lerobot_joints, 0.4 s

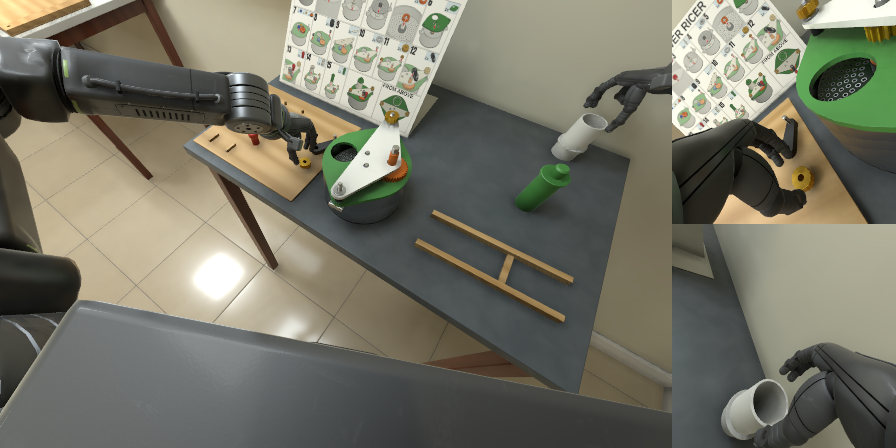R joints 94 45 -103 36 116 -52 -27, 687 -450 111, 0 0 -100, 98 20 0, 63, tips 13 2 104, 20 77 106, 5 77 105, -9 33 55, -18 33 50. L joints 105 49 -121 113 57 -44 61, 530 159 49, 0 0 -100, -94 35 0, 35, tips 13 -15 104, 20 -64 105, 5 -63 105, -8 -34 56, -18 -33 50. Torso joints 683. Base. Head 10 60. Camera 120 11 486, 49 9 -87, 17 -98 0
{"right_j1.pos": 94.1, "right_j2.pos": 44.6, "right_j3.pos": -103.4, "right_j4.pos": 35.8, "right_j5.pos": 116.2, "right_j6.pos": -51.9, "right_j7.pos": -27.2, "right_grip.pos": 78, "right_thumb_x.pos": 12.7, "right_thumb_y.pos": 1.5, "right_thumb_z.pos": 104.4, "right_index_x.pos": 19.9, "right_index_y.pos": 76.9, "right_index_z.pos": 105.5, "right_middle_x.pos": 5.1, "right_middle_y.pos": 77.1, "right_middle_z.pos": 105.4, "right_ring_x.pos": -8.7, "right_ring_y.pos": 33.4, "right_ring_z.pos": 55.4, "right_little_x.pos": -17.7, "right_little_y.pos": 33.0, "right_little_z.pos": 50.1, "left_j1.pos": 105.2, "left_j2.pos": 49.4, "left_j3.pos": -121.4, "left_j4.pos": 113.4, "left_j5.pos": 56.9, "left_j6.pos": -44.0, "left_j7.pos": 61.0, "left_grip.pos": 44, "left_thumb_x.pos": 12.5, "left_thumb_y.pos": -15.3, "left_thumb_z.pos": 104.4, "left_index_x.pos": 19.9, "left_index_y.pos": -63.5, "left_index_z.pos": 105.3, "left_middle_x.pos": 4.9, "left_middle_y.pos": -63.0, "left_middle_z.pos": 105.2, "left_ring_x.pos": -7.9, "left_ring_y.pos": -34.1, "left_ring_z.pos": 55.8, "left_little_x.pos": -18.1, "left_little_y.pos": -32.8, "left_little_z.pos": 50.4, "t1.pos": 682.7, "forward.pos": 0.0, "left.pos": 0.0, "turn_left.pos": 0.0, "pan.pos": 10.1, "tilt.pos": 60.0}

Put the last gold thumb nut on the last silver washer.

{"right_j1.pos": 94.1, "right_j2.pos": 44.6, "right_j3.pos": -103.4, "right_j4.pos": 35.8, "right_j5.pos": 116.2, "right_j6.pos": -51.9, "right_j7.pos": -27.2, "right_grip.pos": 78, "right_thumb_x.pos": 12.6, "right_thumb_y.pos": 1.5, "right_thumb_z.pos": 104.4, "right_index_x.pos": 20.6, "right_index_y.pos": 77.1, "right_index_z.pos": 105.5, "right_middle_x.pos": 5.2, "right_middle_y.pos": 77.1, "right_middle_z.pos": 105.5, "right_ring_x.pos": -8.8, "right_ring_y.pos": 33.3, "right_ring_z.pos": 55.4, "right_little_x.pos": -17.4, "right_little_y.pos": 33.0, "right_little_z.pos": 50.2, "left_j1.pos": 100.2, "left_j2.pos": 49.1, "left_j3.pos": -121.1, "left_j4.pos": 112.6, "left_j5.pos": 50.1, "left_j6.pos": -42.8, "left_j7.pos": 65.1, "left_grip.pos": 44, "left_thumb_x.pos": 12.7, "left_thumb_y.pos": -15.0, "left_thumb_z.pos": 104.1, "left_index_x.pos": 19.9, "left_index_y.pos": -63.6, "left_index_z.pos": 105.3, "left_middle_x.pos": 4.9, "left_middle_y.pos": -63.2, "left_middle_z.pos": 105.2, "left_ring_x.pos": -7.9, "left_ring_y.pos": -34.1, "left_ring_z.pos": 55.9, "left_little_x.pos": -17.9, "left_little_y.pos": -32.9, "left_little_z.pos": 50.1, "t1.pos": 682.7, "forward.pos": 0.1, "left.pos": 0.0, "turn_left.pos": 0.0, "pan.pos": 10.1, "tilt.pos": 60.0}
